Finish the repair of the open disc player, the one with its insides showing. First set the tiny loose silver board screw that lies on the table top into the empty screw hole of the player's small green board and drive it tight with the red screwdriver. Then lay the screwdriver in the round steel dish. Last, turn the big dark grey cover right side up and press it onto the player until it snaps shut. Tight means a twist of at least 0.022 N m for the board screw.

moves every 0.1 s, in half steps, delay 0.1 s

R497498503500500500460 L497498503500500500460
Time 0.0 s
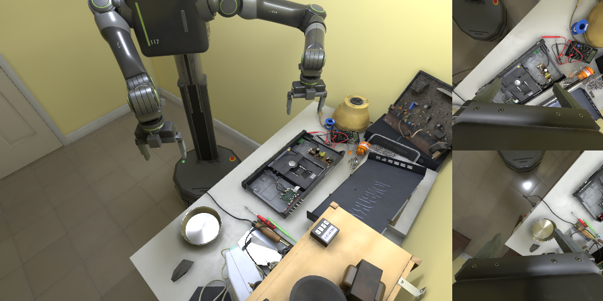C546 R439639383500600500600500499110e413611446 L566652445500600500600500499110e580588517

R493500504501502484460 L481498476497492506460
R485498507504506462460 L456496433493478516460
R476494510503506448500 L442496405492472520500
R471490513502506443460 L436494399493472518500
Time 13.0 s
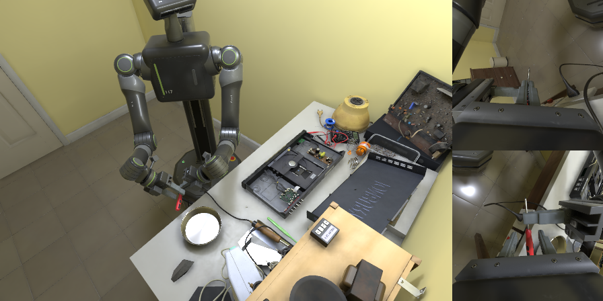C546 R437701387560580498579440492045e391685454 L436701396424565508565576497002e489690460

hold
R500498503
R500498503500500500460
R500498503500500500460
R499498501500500500460
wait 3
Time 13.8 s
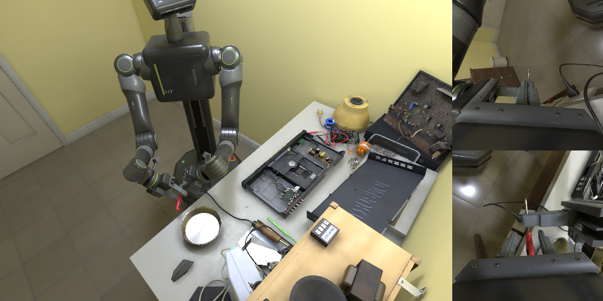C546 R438702387560580498579440492045e392685455 L436701396424565508565576497002e489690460

hold
hold
R501498501500500500460
hold
hold
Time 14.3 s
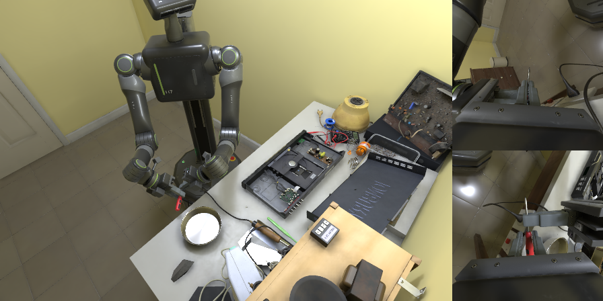C546 R438702387560580498579440492014e392685455 L436701396424565508565576497002e489690460

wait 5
R501498504
hold
hold
hold
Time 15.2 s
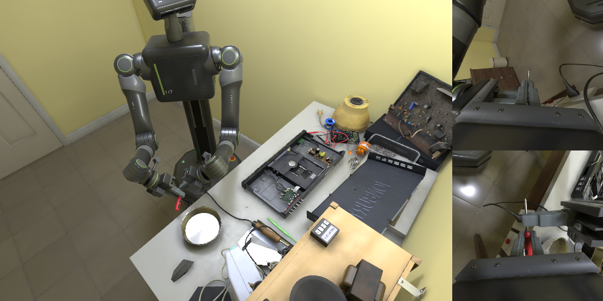C546 R438702387560580498579440492014e392685455 L436701396424565508565576497002e489691460

L500498500500500500516
hold
hold
L499498501
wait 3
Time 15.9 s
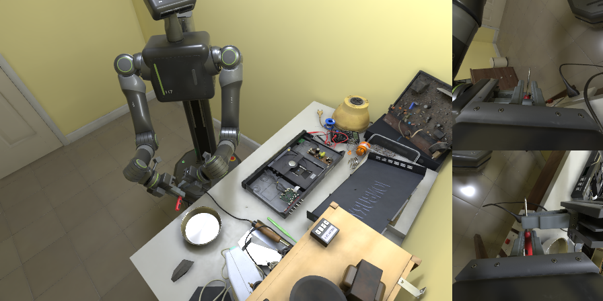C546 R438702387560580498579440492014e392685455 L436701396424565508565576497018e489690460

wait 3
L527478498499498499500
L558458495501496496500
L578464489513488487500
L586484483522478474500
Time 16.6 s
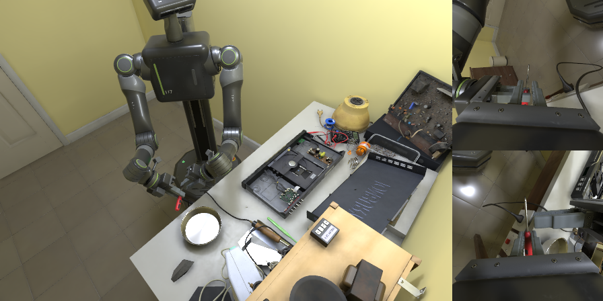C546 R438702387560580498579440492014e392685455 L444696395426567507567574500018e497688456

L590504476531462463500
L589516469533448457500
L586522463530442454500
L581524462526438453500
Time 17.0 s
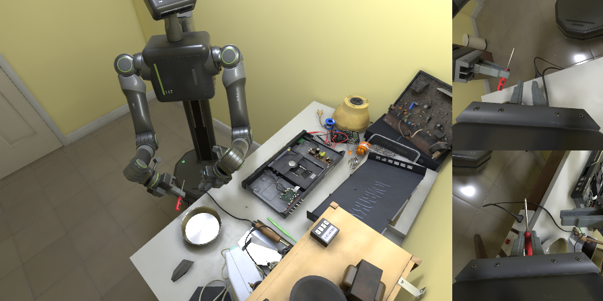C546 R438702387560580498579440492014e392685455 L462697390443582505578553534018e504684452

L577524463522434454500
L577522466518432456500
L580518469513430457500
L580514472508430457500
